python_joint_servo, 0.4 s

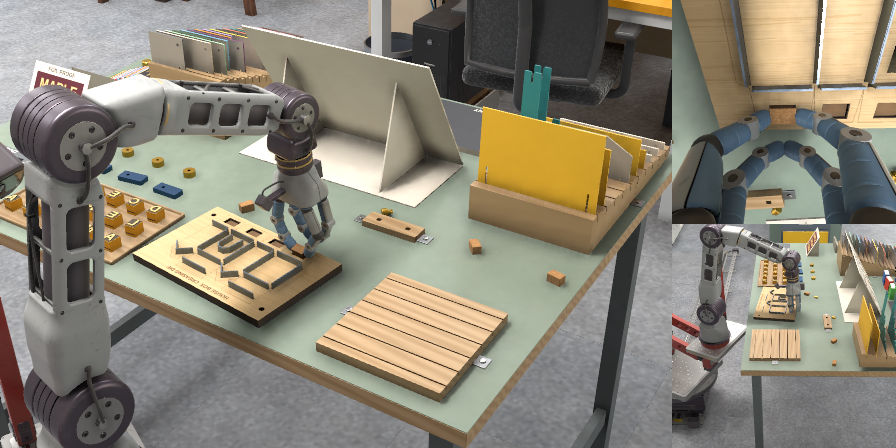R joints -12 2 107 -1 65 -97, 748 91 874, 10 1 -100, -33 94 -2, 21, tips 18 -19 146, 18 18 147, -18 5 145, -18 -6 145. Torso joints 111. Base. Camera 124 -1143 1758, 41 74 -53, 87 -50 -3
arm.servo_j([-0.209, 0.039, 1.876, -0.010, 1.128, -1.693])
arm.gripper.move(0.021)
arm.move_thumb(0.018, -0.019, 0.146)
arm.move_index(0.018, 0.018, 0.147)
arm.move_middle(-0.018, 0.005, 0.145)
arm.move_ring(-0.018, -0.006, 0.145)
torso.move(0.111)
base.move(0.000, 0.000, 0.000)

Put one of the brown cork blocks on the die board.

arm.servo_j([-0.209, 0.041, 1.877, -0.010, 1.125, -1.693])
arm.gripper.move(0.023)
arm.move_thumb(0.018, -0.020, 0.146)
arm.move_index(0.018, 0.019, 0.147)
arm.move_middle(-0.018, 0.006, 0.145)
arm.move_ring(-0.018, -0.007, 0.145)
